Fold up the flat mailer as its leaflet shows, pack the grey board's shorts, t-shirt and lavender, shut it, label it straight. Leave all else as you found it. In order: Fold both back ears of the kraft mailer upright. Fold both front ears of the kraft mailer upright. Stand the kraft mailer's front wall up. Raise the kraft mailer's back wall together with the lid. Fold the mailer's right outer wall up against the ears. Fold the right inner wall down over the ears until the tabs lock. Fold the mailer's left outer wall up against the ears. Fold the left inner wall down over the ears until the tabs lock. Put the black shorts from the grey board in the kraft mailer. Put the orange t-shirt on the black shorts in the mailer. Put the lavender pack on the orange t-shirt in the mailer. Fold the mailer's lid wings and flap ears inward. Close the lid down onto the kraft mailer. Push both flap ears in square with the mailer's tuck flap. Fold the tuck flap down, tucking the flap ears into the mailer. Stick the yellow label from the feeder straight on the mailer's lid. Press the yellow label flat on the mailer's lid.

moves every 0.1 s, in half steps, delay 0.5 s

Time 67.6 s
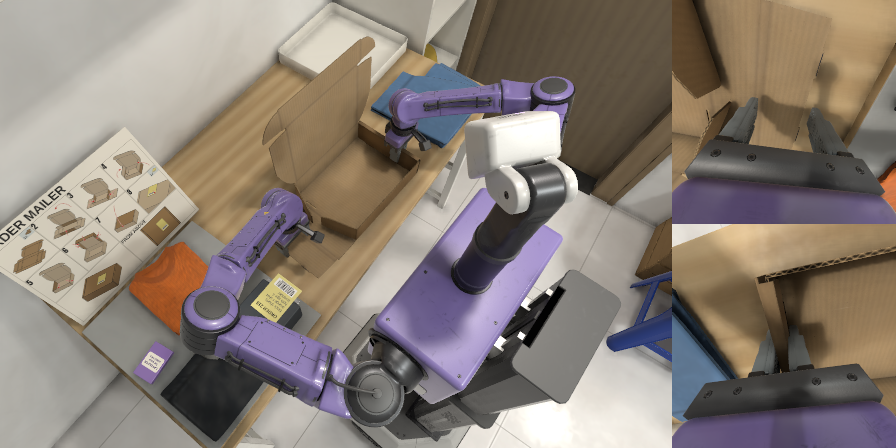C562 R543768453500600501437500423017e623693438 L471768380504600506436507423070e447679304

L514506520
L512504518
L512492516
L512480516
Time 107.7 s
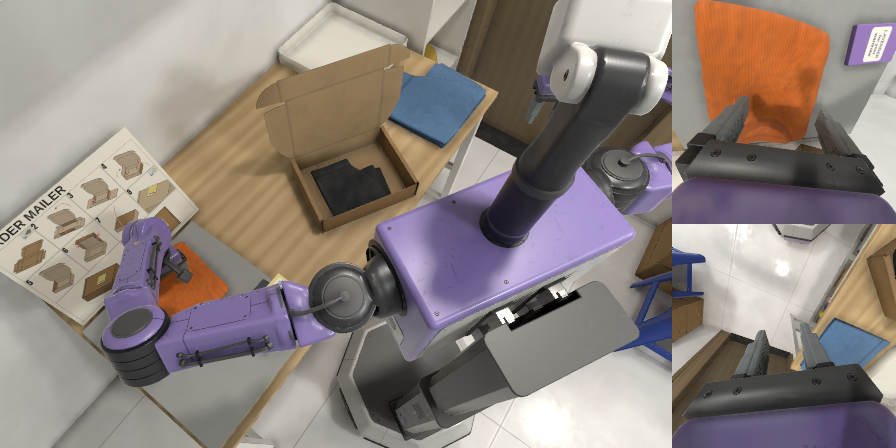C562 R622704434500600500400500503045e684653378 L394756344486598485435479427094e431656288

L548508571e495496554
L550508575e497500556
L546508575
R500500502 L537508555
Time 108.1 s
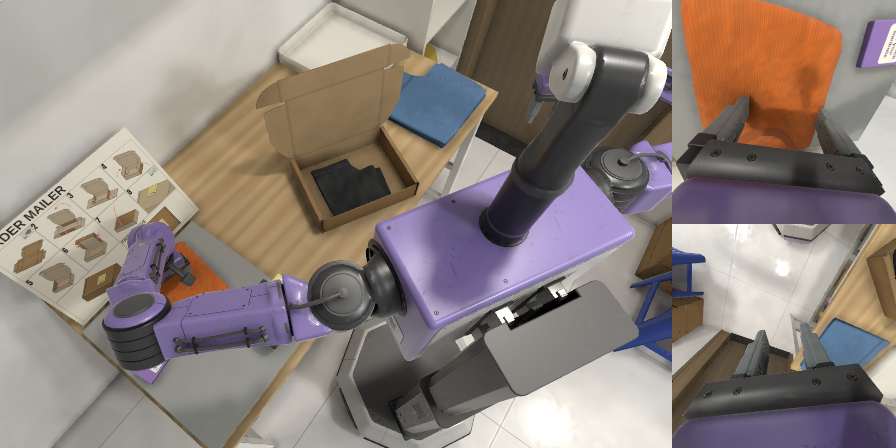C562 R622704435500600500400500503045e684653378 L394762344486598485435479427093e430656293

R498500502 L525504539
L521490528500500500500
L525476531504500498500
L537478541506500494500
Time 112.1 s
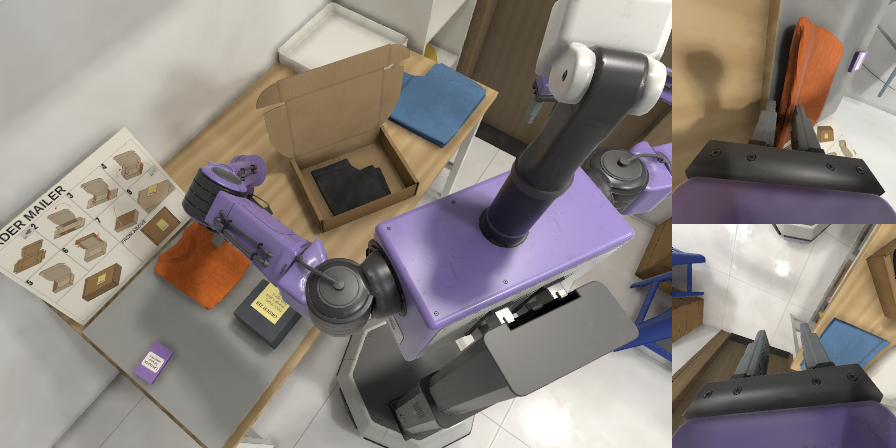C562 R622704434500600500400500503045e684653378 L421762377459571443459430442024e447661352

L479386466531498477500
L481384470531500477500
L487382474529504477500
L498386482524514479500e491498364
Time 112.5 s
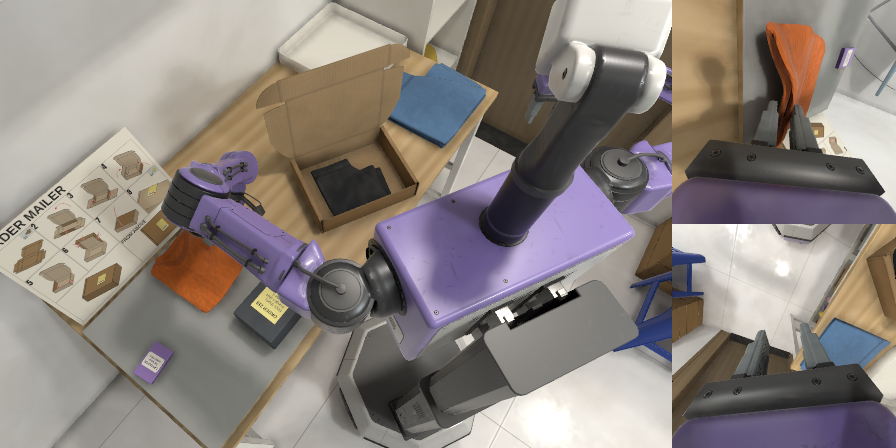C562 R622705435500600500400500503045e684653378 L417752373460573444458431441021e441651345

L508390492520526482500e499512386
L518402498514536486500e502520412
L524410505510540488500e503518438
L528420509508542490500
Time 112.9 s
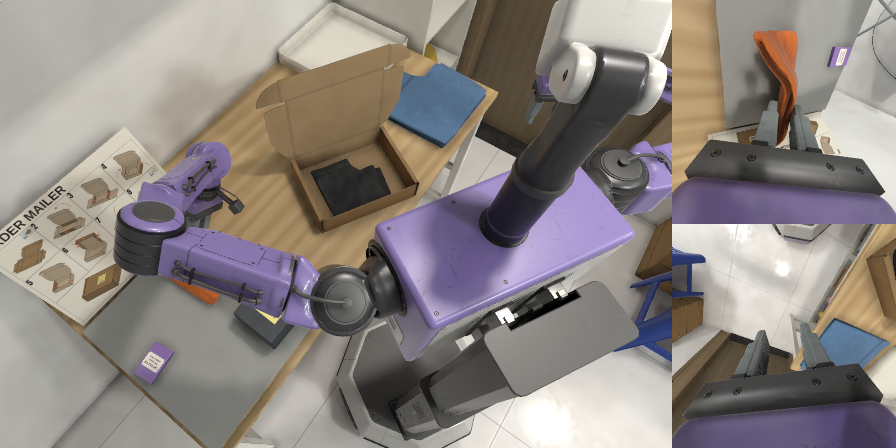C562 R622704434500600500400500503045e684653378 L413732367470586459450449430021e432639320

L528428509506540492500
L520450506504528494500
hold
hold
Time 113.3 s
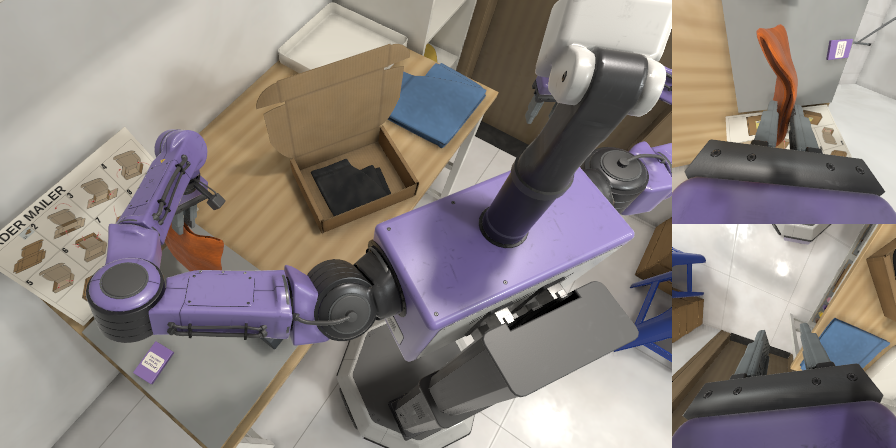C562 R622704434500600500400500503045e684653378 L414713365476594475436465431021e431640298

L500498500500502500500
hold
hold
L500500500
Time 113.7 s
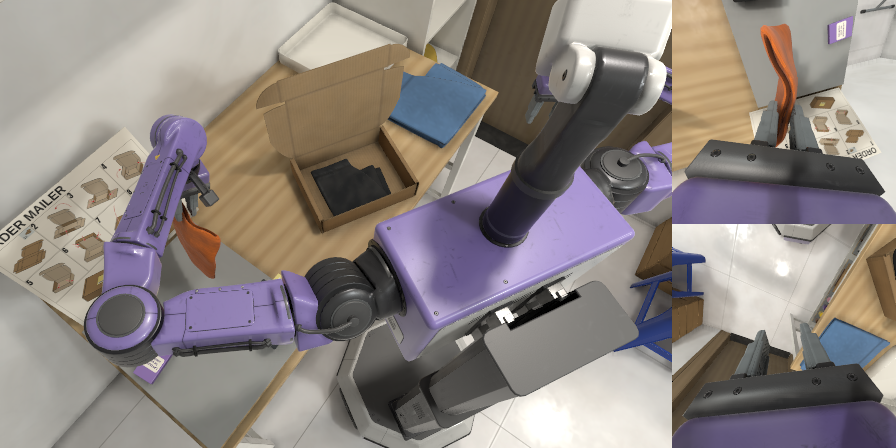C562 R622704435500600500400500503045e684653378 L419701366477596485420472446021e432643291

L500498504500502500500
L498490516500510500500
L497478536500522500500e499480526
L503468562500536500500e497476544
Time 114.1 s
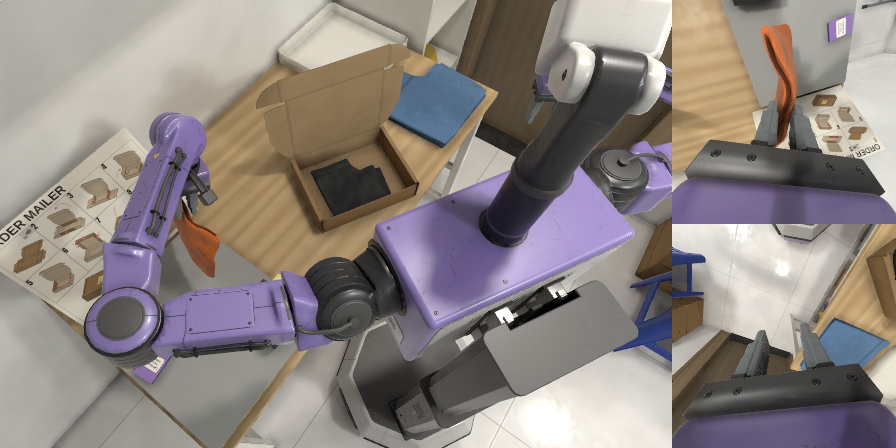C562 R622705435500600500400500503045e684653378 L419700366477596485419473448021e432643290

L516466588500550500500e499468566
L537466617502564500500e500468584
L567474644502578498500e504472604
L604486664502590498500e509484624
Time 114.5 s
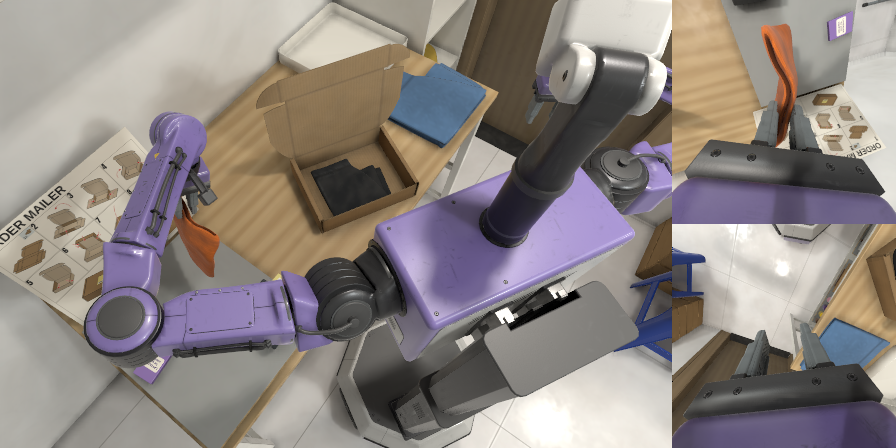C562 R622704434500600500400500503045e684653378 L419699367477596486418473450021e432642291

L646506677502600498500e519500644
L688524676502606498500e531520657
L718538661502606498500e543536657
L735544635502600496500e555550651
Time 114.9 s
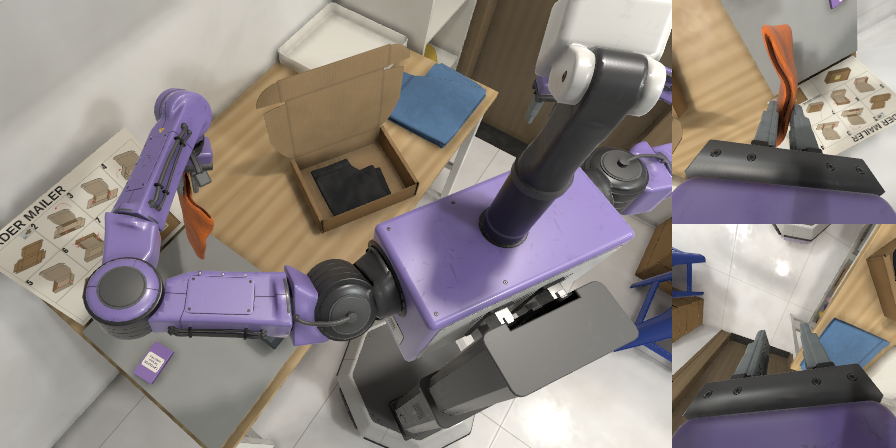C562 R622704434500600500400500503045e684653378 L421694380474596492408473473021e432637301

L734544603502590496500e561554631
L718538575502580496500e566556613
L693532550502566498500e566550593
L661524532500554498500e560542573
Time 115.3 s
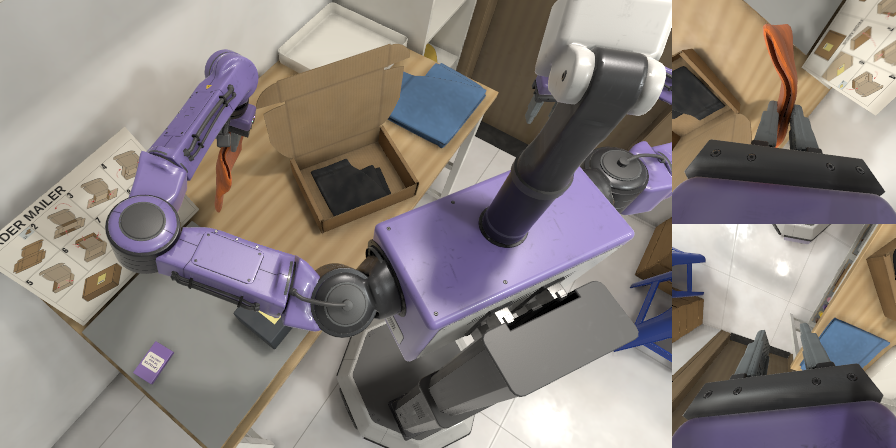C562 R622704434500600500400500503045e684653378 L443694409474596506407474527021e435635325

L626516519500540498500e551534555
L588508510500528498500e537522537
L550504505502516500500e524514523
hold
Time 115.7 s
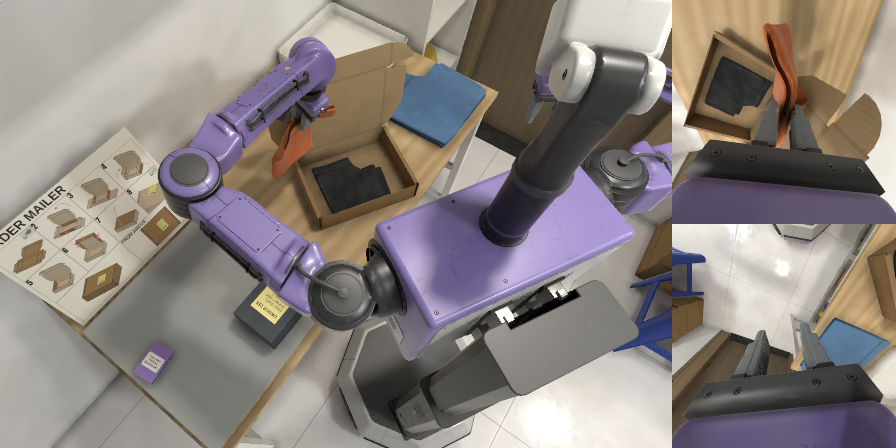C562 R622705435500600500400500503045e684653378 L482701429483597518435475572021e445643350

hold
hold
hold
hold
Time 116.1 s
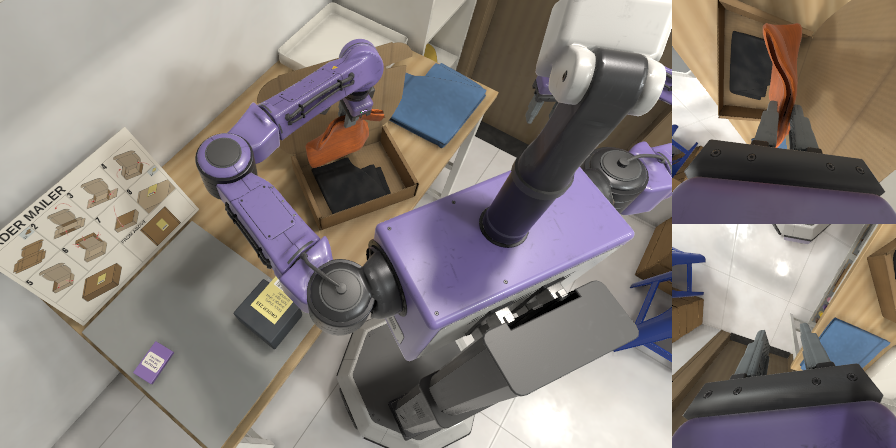C562 R622704435500600500400500503045e684653378 L507704434489597521457476587021e455650361

hold
hold
L498500498
hold
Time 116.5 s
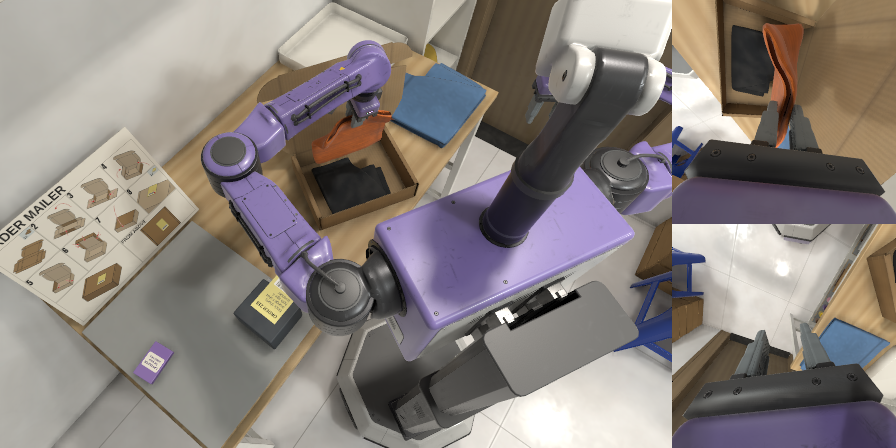C562 R622704435500600500400500503045e684653378 L509705434489597522459475588021e456650362

hold
hold
L490530520
L479562542
L471588559502500500500e522556518
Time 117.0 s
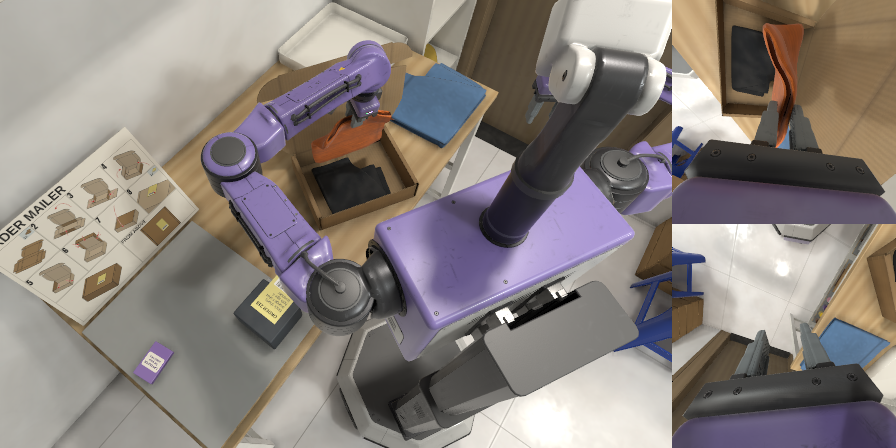C562 R622705435500600500400500503045e684653378 L509705434489597522459475588021e456650362

L471592561504500500500e522560514
L479590546506500502500e518558508
L489584524
L500576498510500504500
L508564482514500504500
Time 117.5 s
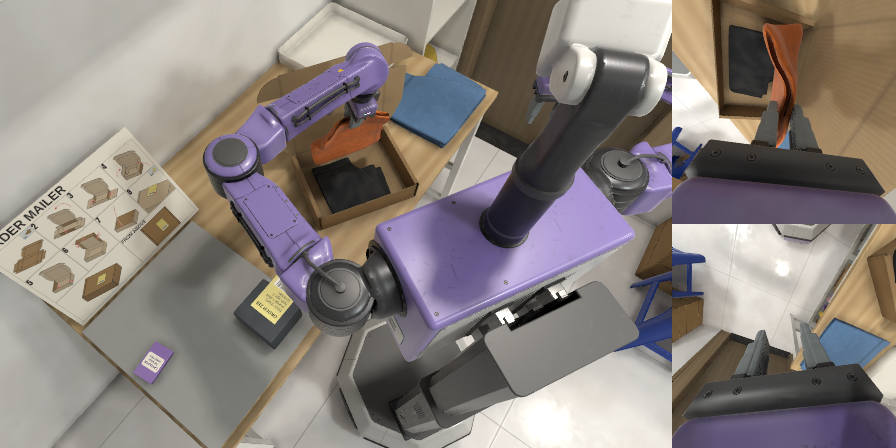C562 R622704434500600500400500503045e684653378 L508709437489597522459476588021e457653363

L517552464518500508500
L523542450522502510500e478522480
L527540443522500510500
L529542439520500508500
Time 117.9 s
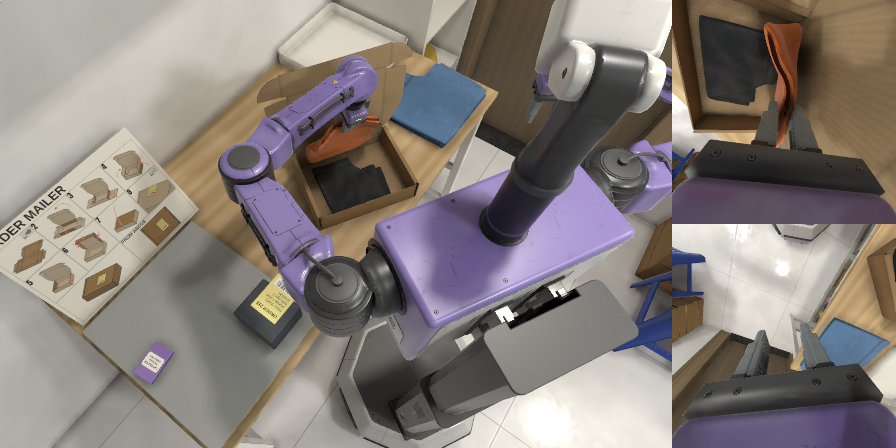C562 R622705435500600500400500503045e684653378 L504725445489597523459474588021e461662365

L527544443518500508500
L527546443518500508500e496526490
L523552447516500508500e500534490
L523558450514500506500e504542490
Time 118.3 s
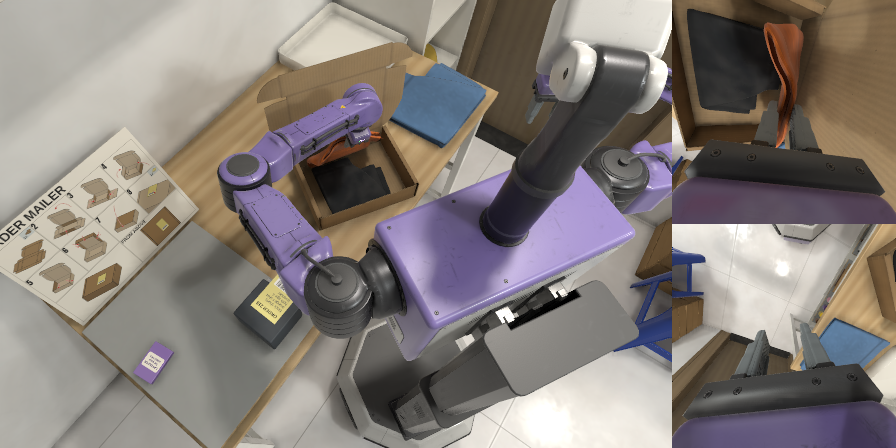C562 R622705435500600500400500503045e684653378 L506735440485593533461464585021e458666362

L519562458512500506500
L517562464512500506500
L511544476
L506524488
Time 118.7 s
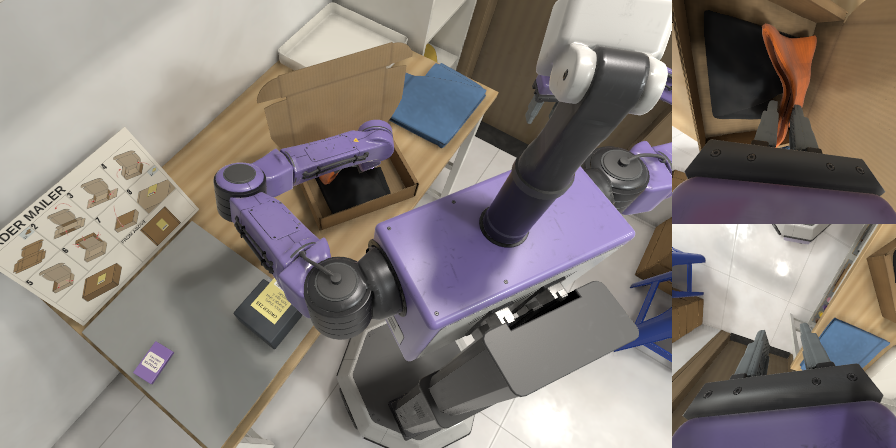C562 R622704434500600500400500503045e684653378 L511742430480588544463452580021e456670360

hold
hold
hold
L500500502500506500500
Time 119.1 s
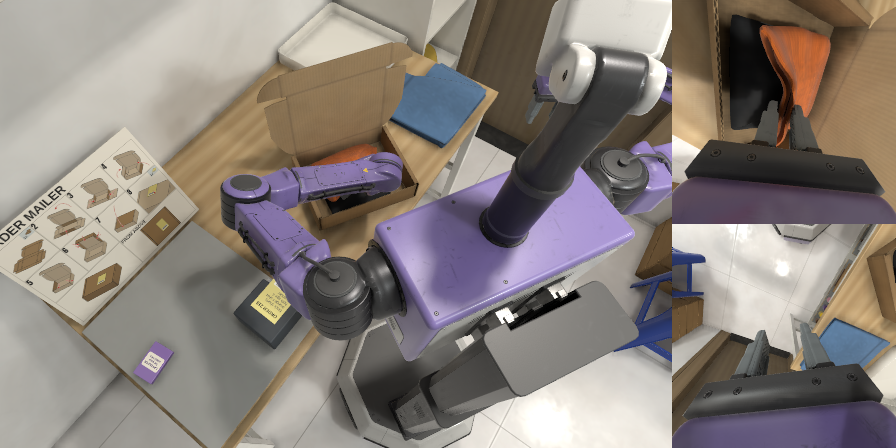C562 R622704434500600500400500503045e684653378 L514752422476583550465444575020e457677359

L500500504500508500525
L500500504500508500500
hold
hold
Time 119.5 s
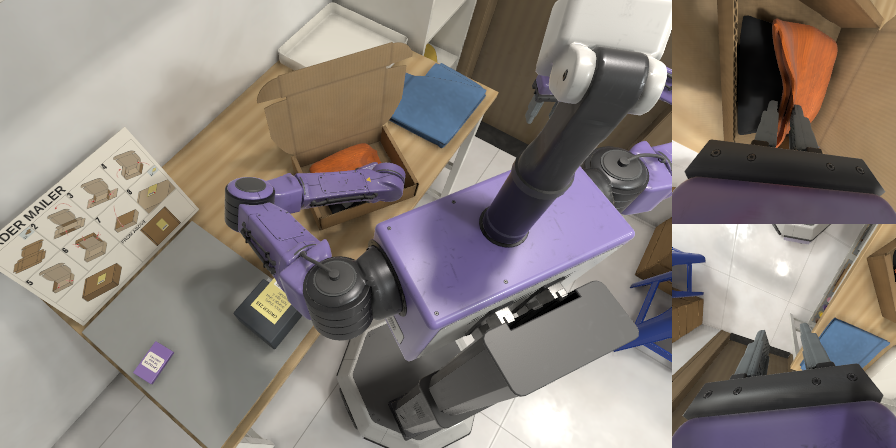C562 R622704435500600500400500503045e684653378 L515755421476582552465443574020e458678359

L500498500498500498500
L502492494482500492500
L502480486466500485515e486476498
L490448480456496481500e474458493
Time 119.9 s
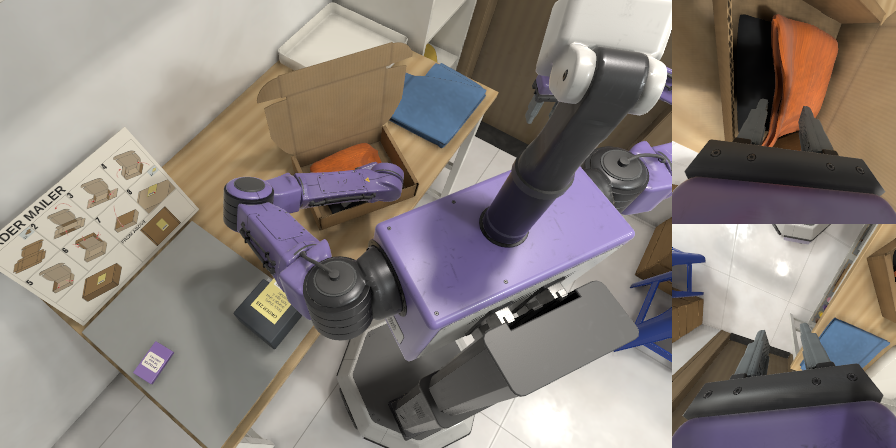C562 R622704435500600500400500503045e684653378 L515756421477582553468443576046e458678359

L473422475456492479504e460448481
L435424475464484481500e443446461
L399448470472478483504e435460441
L373476469480474486500e432472424
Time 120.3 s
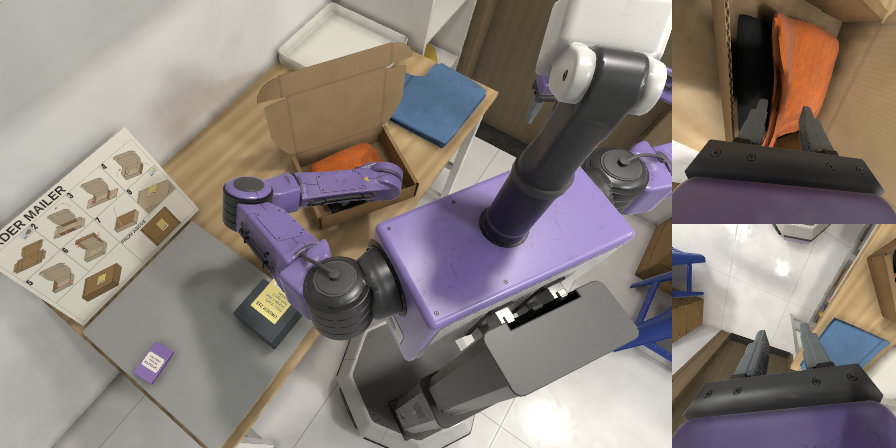C562 R622705435500600500400500503045e684653378 L515755421479584551468445577045e457677358

L365490469484472488505e438484419
L363496471486470490500e446488419
L365498471486470490504e456492423
L365498473486470490500
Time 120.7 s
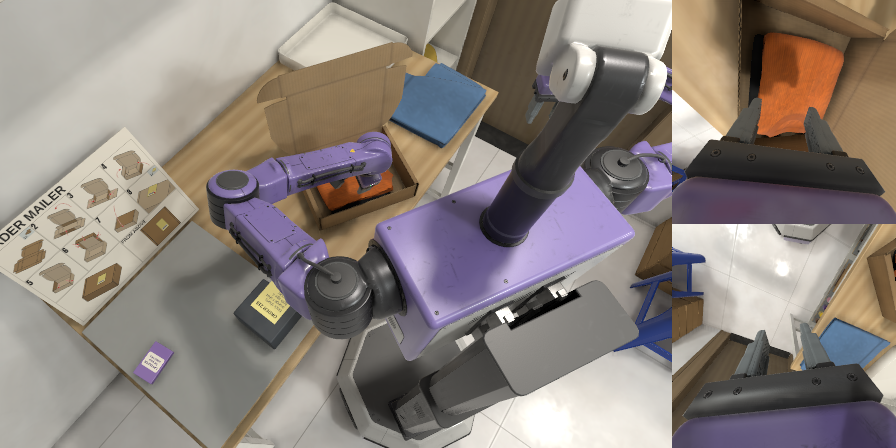C562 R622705435500600500400500503045e684653378 L511745418487595528460469586061e451669356

L365498471486472490504
L365498467486472490500e473488435
L367498459486472492504e477490437
L373498445488474492500e480494432
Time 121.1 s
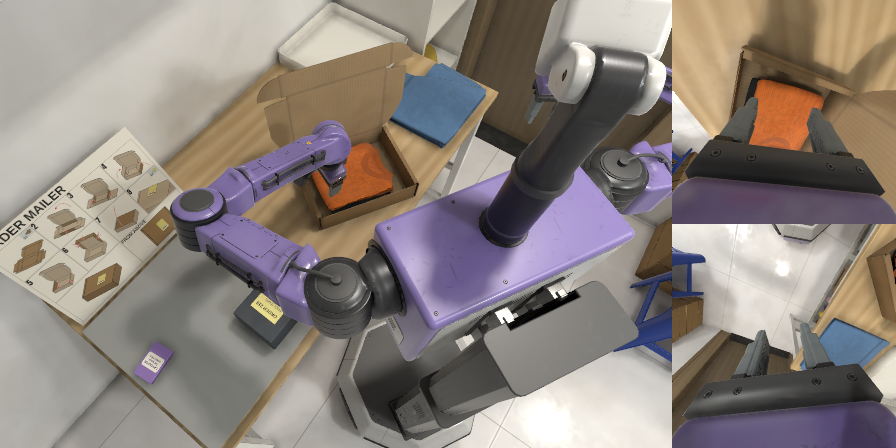C562 R622704435500600500400500503045e684653378 L489742413492598516444482581070e440665342

L384498429490478494500e480490420
L398500410494484496500e482490406
L412502396496488498503e486488394
L425502384498492500500e493486386
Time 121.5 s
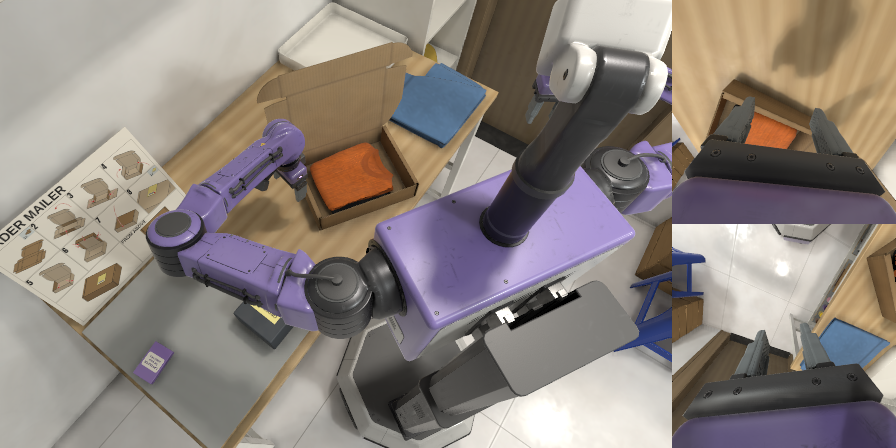C562 R622705435500600500400500503045e684653378 L465741408496600507430492571078e434663330

L431504378498492500500e501486386
L435504377
L437502379498494500500
L437504377498494500500
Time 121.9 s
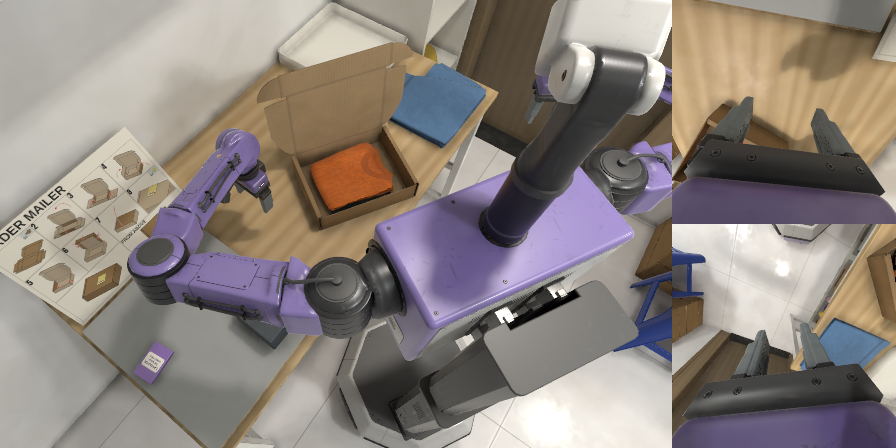C562 R622705435500600500400500503045e684653378 L444741397500600501421499561082e431662317

L437502377500494500500
L435504377500494500500e534484403
L437504377500494500500e536482411
L435504377498494500500e540480419
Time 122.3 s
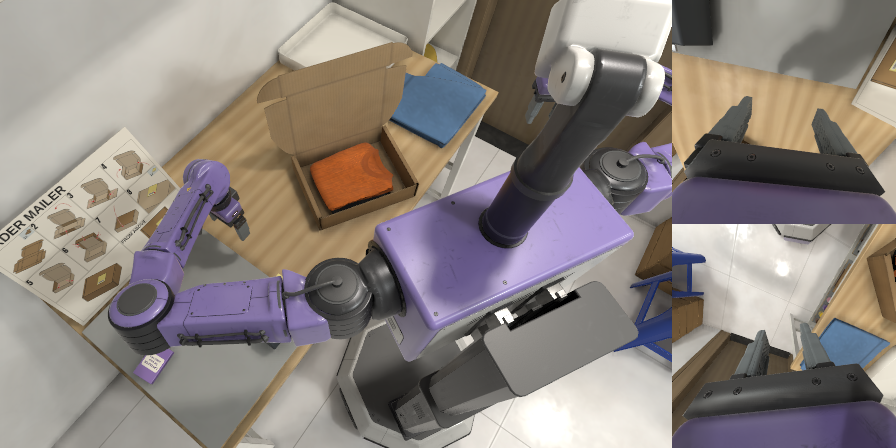C562 R622704434500600500400500503045e684654378 L431742376500600500418500557085e430659297

L435502377498494500500e542482427
L435502377
L435502377500494500500
L435504377
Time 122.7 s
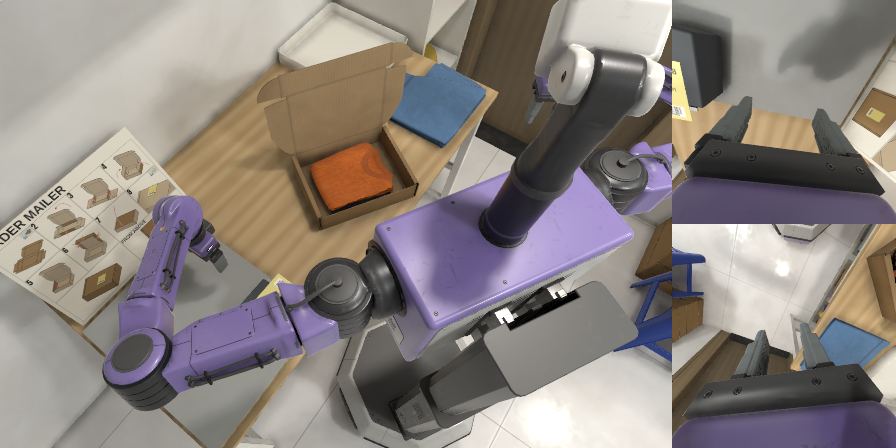C562 R622704435500600500400500503045e684654378 L420742355500600501416500554085e435657278

L435504377500494502500
L437514379498494502500
L441528385498494500500
L454562413
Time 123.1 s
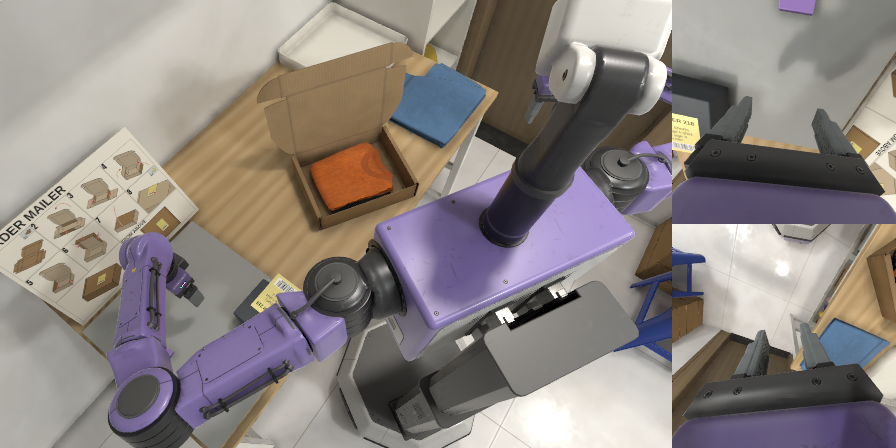C562 R622704435500600500400500503045e684653378 L409743334500600500414500551085e442654264

L469588443500498500500
L485576474
hold
hold
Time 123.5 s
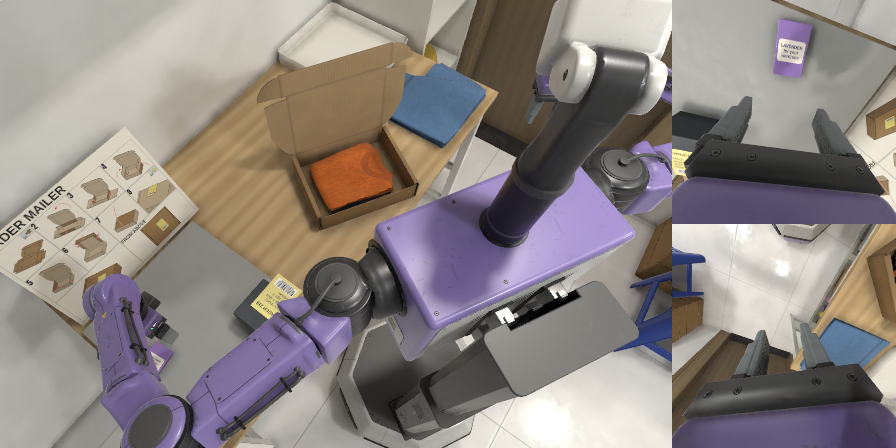C562 R622704434500600500400500503045e684653378 L397744313500600501413500549085e449653256

hold
hold
hold
hold
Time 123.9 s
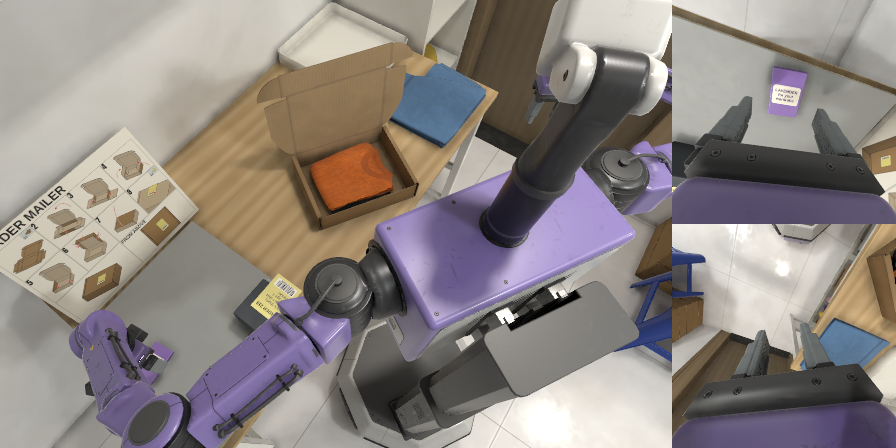C562 R622704434500600500400500503045e684653378 L391756300501600500412501547085e447655258

L500502502
L502502502
hold
hold
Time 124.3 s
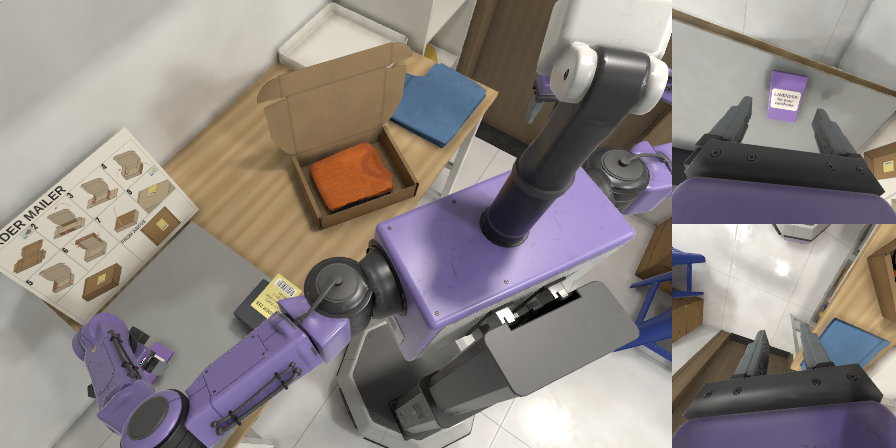C562 R622704434500600500400500503045e684653378 L391757300500600500412500547085e446655259

hold
L500532500500496500500
L498560500500492500500
L498568500
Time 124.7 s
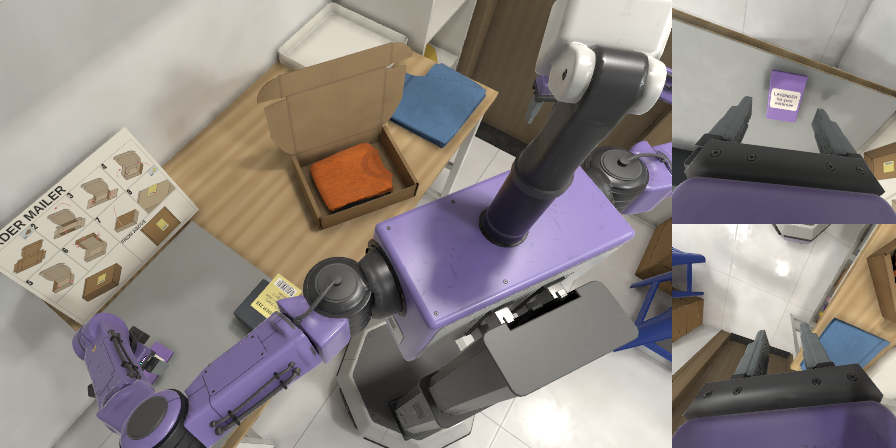C562 R622704435500600500400500503045e684653378 L391757300500600500412500547085e446655259

L498552500
L500528500
hold
hold
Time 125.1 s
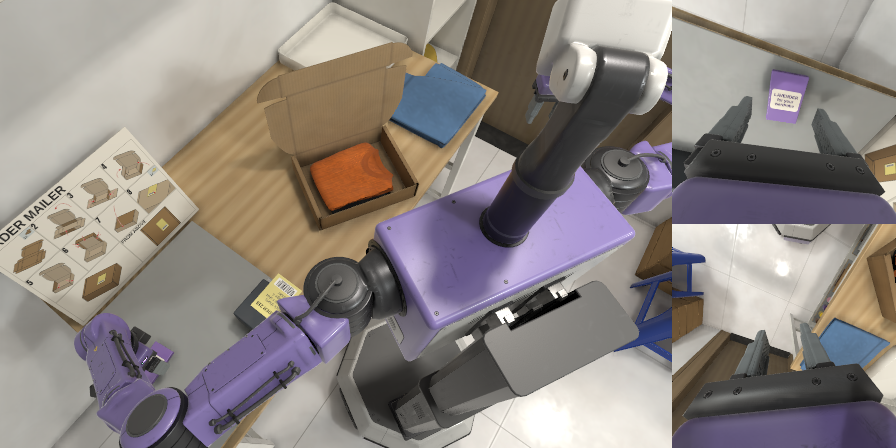C562 R622704434500600500400500503045e684653378 L391760300500600500411500546085e446655259

hold
L500500500500500500460
hold
hold
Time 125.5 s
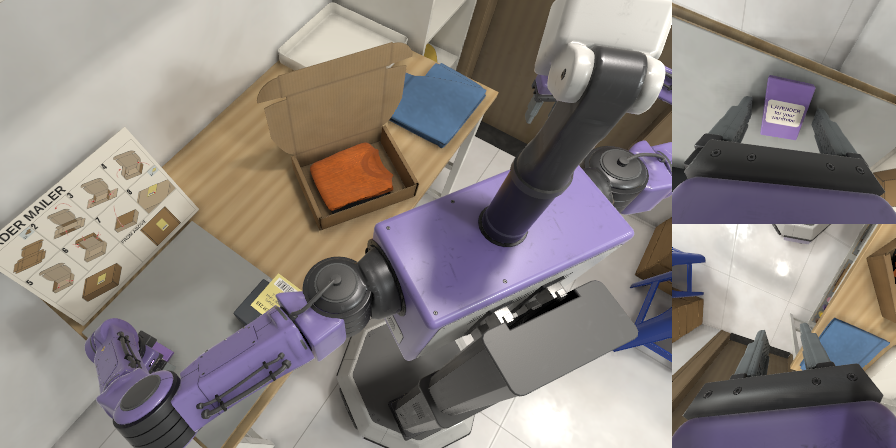C562 R621704435500600500400500503045e684653378 L390769301500600500410500544085e442657265

hold
L500476500
L500434500
L500396500
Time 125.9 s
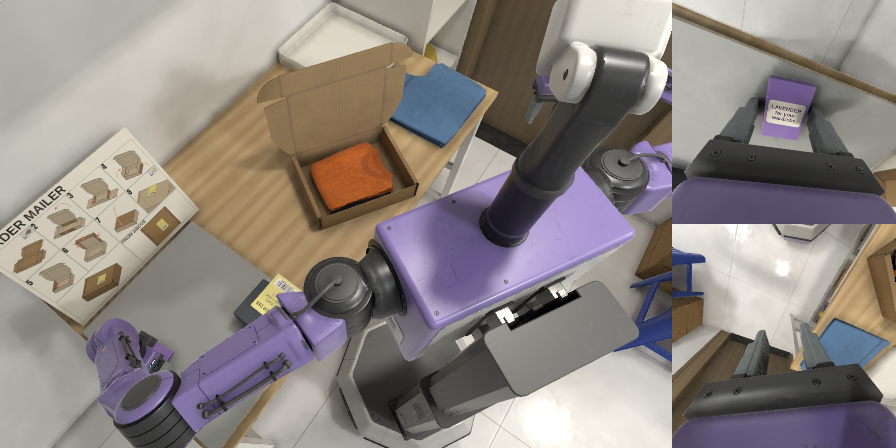C562 R622704435500600500400500503045e684653378 L391769300500600500410500544056e442657265

L500376498
L500392498
L500434498
hold
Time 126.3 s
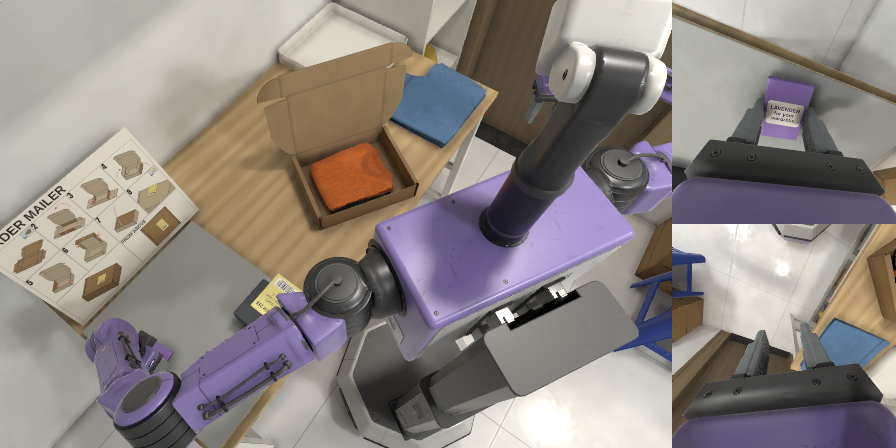C562 R622704435500600500400500503045e684653378 L391767300500600500410500544053e442657265

hold
hold
hold
hold
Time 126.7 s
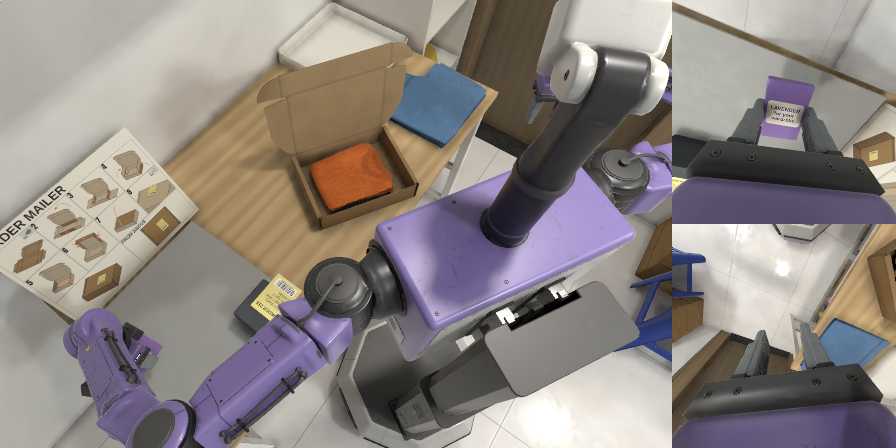C562 R622704434500600500400500503045e684653378 L391748300500600500410500544053e449654256

hold
L502498500
hold
hold
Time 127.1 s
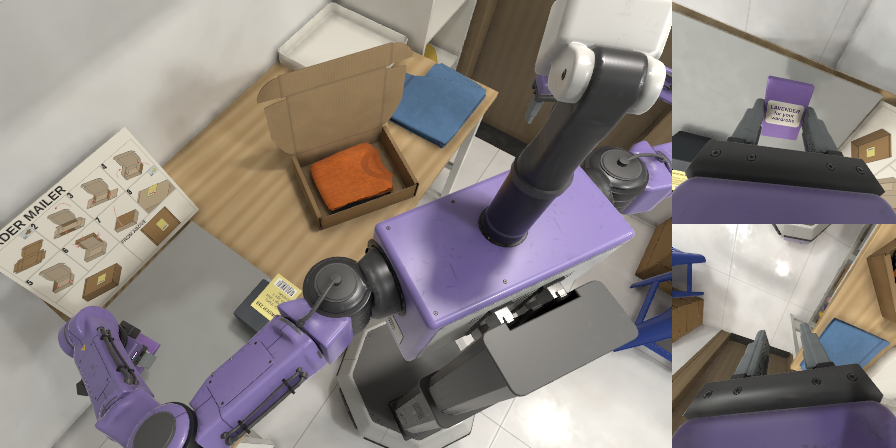C562 R621704435500600500400500503045e684653378 L390746300500600500410500544053e450653255

hold
B496500498
B487500494
B478500490
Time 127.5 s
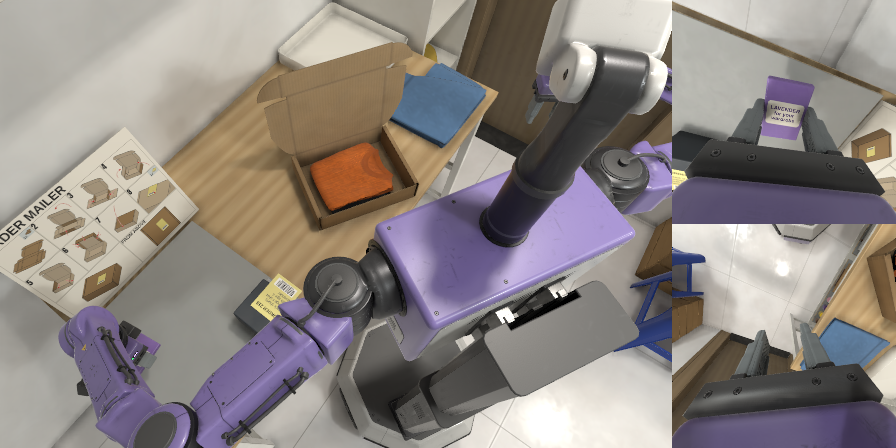C562 R622704435500600500400500503045e684653378 L391746300500600500410500544053e450653255

B477500489
hold
hold
hold
hold
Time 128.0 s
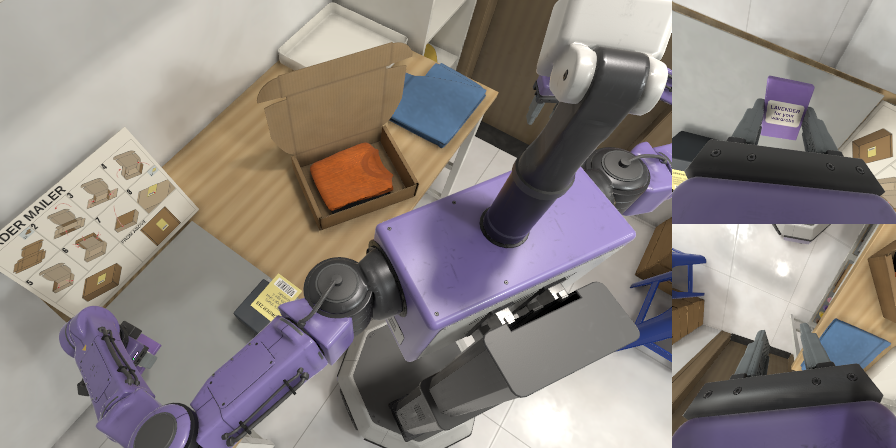C562 R623705433501600499400501504045e685653376 L391746300500600500410501545053e451653253

hold
hold
hold
hold
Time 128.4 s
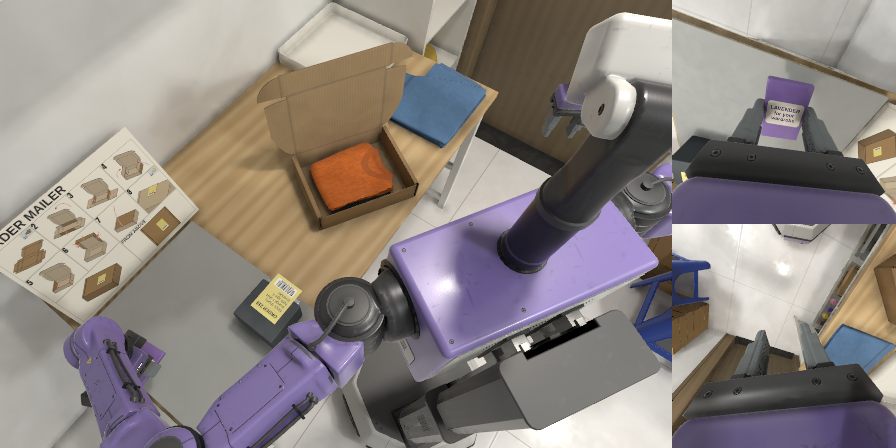C562 R629704424500600500400500506045e689653368 L394745296500600501411499546053e452653250

hold
hold
hold
hold
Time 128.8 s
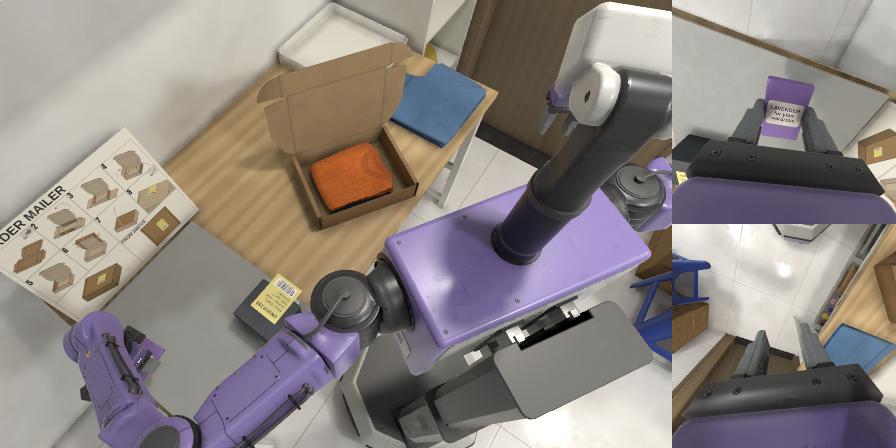C562 R628704426500600500400500506045e688653368 L394746297500600500411500546053e452653250

L519498540500502500500
L538496583500504500500
L553494615500506500500
L559494619500506500500
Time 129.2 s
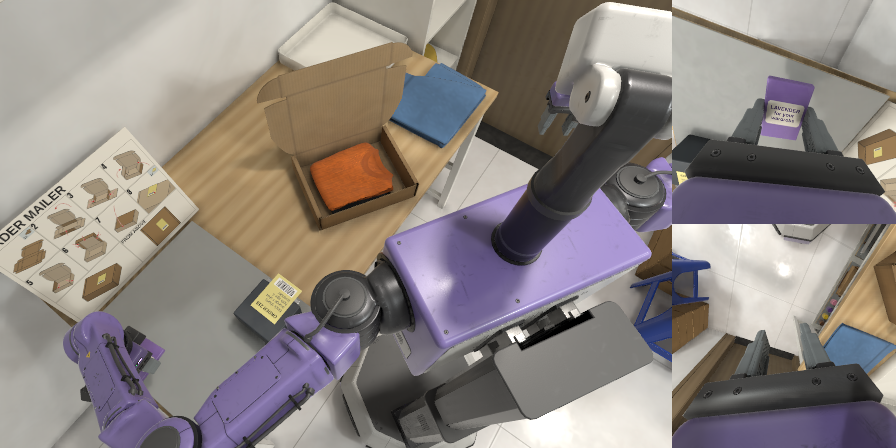C562 R628705426500600500400500505045e688653368 L394746298500600500411500546053e452653250

L559494619500506500500
L559494619
L557494619500504500500
L557494621500506500500
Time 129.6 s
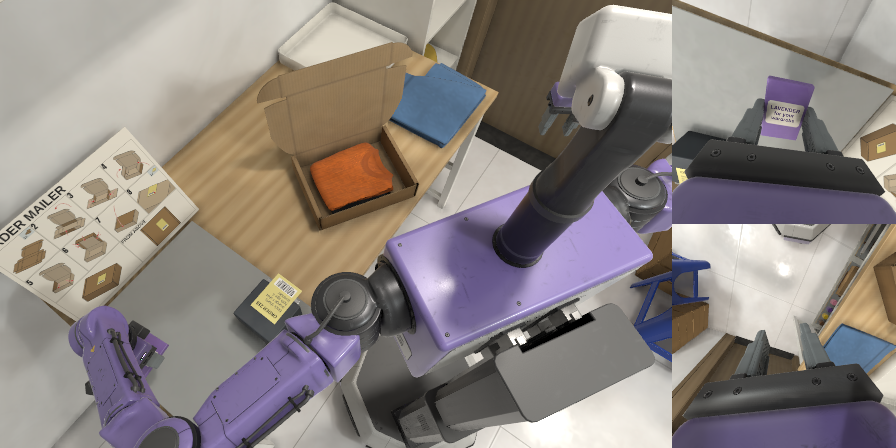C562 R628704426500600500400500505045e688653368 L396746303500600500412500547053e451653251

L557494621502506500500
L559494621502506500500
L559492619502506500500
L559492619500506500500
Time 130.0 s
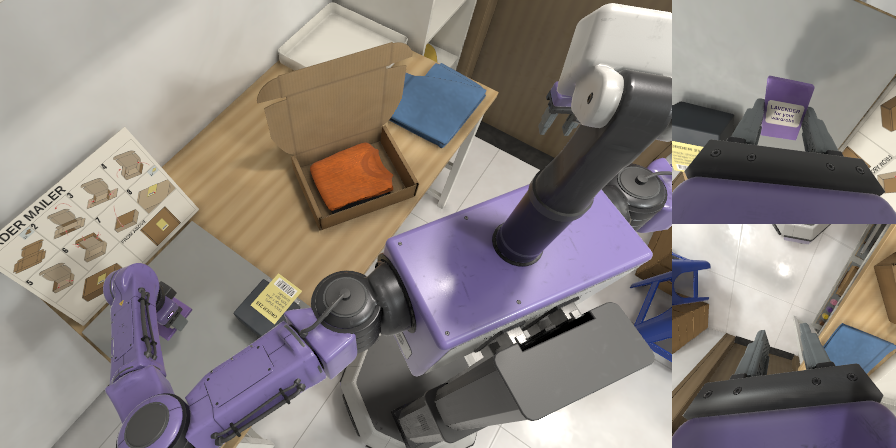C562 R628704426500600500400500506045e688653368 L407745324500600500413500550053e445654258

L557494619500506500500
L557494621500506500500
L557494621502506500500
L559492619502506500500
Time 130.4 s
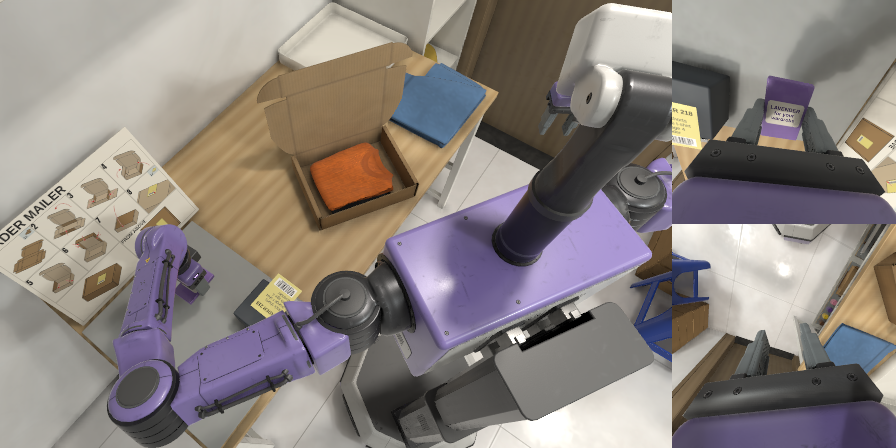C562 R628704426500600500400500505045e688653368 L417744344500600500415500553053e439656270

L559492617e498512608
L559492619500506500500e506512610
L561494617502508500500e514514612
L570496614502510500500e522512613
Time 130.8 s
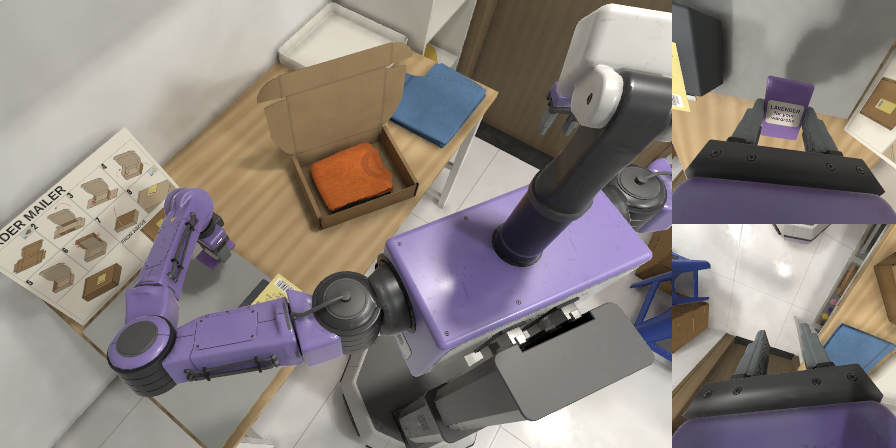C562 R628704426500600500400500505045e688653368 L427743365500600500417500556053e434658287

L582498602502514500500e526510601
L594500590502518500500e532512599
L606500574500524500500e534508587
L615502563500526500500e536506579
